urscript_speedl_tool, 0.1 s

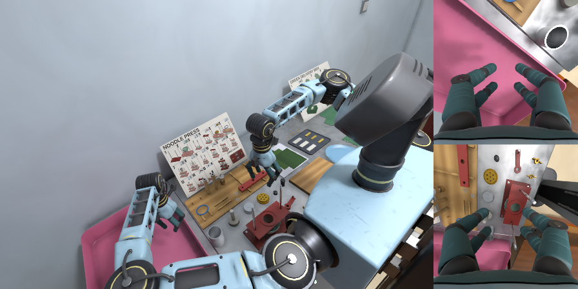R 73 575 519, 1 100 -2, 73 -2 -69, 53, tips 19 -35 131, 19 34 131, -19 34 131, -19 -35 131. L -284 657 419, 0 100 0, 94 0 -35, 29, tips 19 23 131, 19 -23 131, -19 -23 131, -19 23 131. Base. Camera 832, -11 61 79, 98 17 0

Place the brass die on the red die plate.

speedl(in_tool([0.070, -0.060, 0.040, 0.03, 0.00, 0.00]), a=5) # right
rq_move(132) # right
set_thumb([0.000, 0.000, 0.000]) # right
set_index([0.000, 0.000, 0.000]) # right
set_middle([0.000, 0.000, 0.000]) # right
set_ring([0.000, 0.000, 0.000]) # right
speedl(in_tool([0.000, 0.000, 0.000, 0.00, 0.00, 0.00]), a=5) # left
rq_move(189) # left
set_thumb([0.000, 0.000, 0.000]) # left
set_index([0.000, 0.000, 0.000]) # left
set_middle([0.000, 0.000, 0.000]) # left
set_ring([0.000, 0.000, 0.000]) # left
set_base([0.000, 0.000, 0.00])
